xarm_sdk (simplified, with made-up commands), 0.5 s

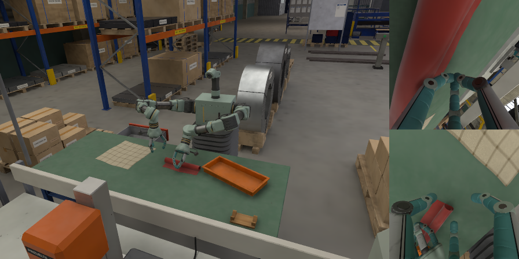R 507 -272 960, 0 0 -100, -100 8 0, 75, tips 0 -46 147, 39 23 147, -40 23 147. L 574 -94 887, 69 -9 -72, 47 81 35, 0, tips 0 6 146, 4 -4 146, -6 -2 146. Base. Camera 1850 511 1814, -84 -32 -43, -34 94 -3
right.set_servo_cartesian([507.0, -271.9, 959.6, 180.0, -0.2, -94.8])
right.set_gripper_position(451)
right.move_thumb(0.0, -45.8, 146.8)
right.move_index(39.2, 22.8, 146.5)
right.move_middle(-39.9, 22.8, 147.1)
left.set_servo_cartesian([574.2, -94.3, 886.7, 153.8, 37.1, 133.1])
left.set_gripper_position(0)
left.move_thumb(0.0, 5.6, 146.3)
left.move_index(3.5, -3.5, 146.4)
left.move_middle(-6.5, -2.4, 146.5)
base.move(0.0, 0.0, 0.0)

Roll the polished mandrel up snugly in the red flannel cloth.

right.set_servo_cartesian([506.7, -271.6, 959.9, 180.0, -0.2, -94.7])
right.set_gripper_position(454)
right.move_thumb(0.0, -46.0, 146.8)
right.move_index(39.5, 23.0, 146.6)
right.move_middle(-40.3, 22.9, 147.1)
left.set_servo_cartesian([518.1, -86.5, 909.3, 153.2, 37.7, 132.7])
left.set_gripper_position(226)
left.move_thumb(0.0, -20.2, 127.8)
left.move_index(-26.8, 14.8, 117.3)
left.move_middle(25.1, 14.6, 118.1)
base.move(0.2, -0.2, 0.0)
